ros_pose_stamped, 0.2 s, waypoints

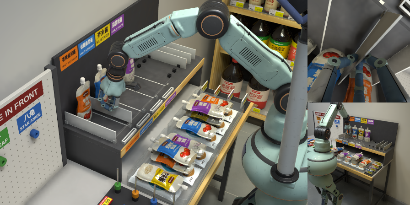R 604 178 231, 19 -1 -98, 0 100 -1, 0, tips 0 -9 146, 4 5 146, -5 5 145. Base. Camera -100 1261 1214, 34 -72 -60, -89 -46 4
pose: {position: {x: 0.6041, y: 0.1781, z: 0.2307}, orientation: {x: 0.001, y: 0.995, z: -0.005, w: 0.097}}
gripper: {position: 0.0000}
thumb: {thumb_x: 0.0000, thumb_y: -0.0088, thumb_z: 0.1458}
index: {index_x: 0.0044, index_y: 0.0046, index_z: 0.1460}
middle: {middle_x: -0.0052, middle_y: 0.0046, middle_z: 0.1449}
base: {forward: 0.0000, left: 0.0000, turn_left: 0.000}

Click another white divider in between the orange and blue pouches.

pose: {position: {x: 0.6042, y: 0.1803, z: 0.2257}, orientation: {x: 0.001, y: 0.995, z: -0.005, w: 0.097}}
gripper: {position: 0.0430}
thumb: {thumb_x: 0.0000, thumb_y: 0.0222, thumb_z: 0.1226}
index: {index_x: -0.0292, index_y: -0.0169, index_z: 0.1083}
middle: {middle_x: 0.0287, middle_y: -0.0164, middle_z: 0.1099}
base: {forward: 0.0000, left: -0.0001, turn_left: 0.000}
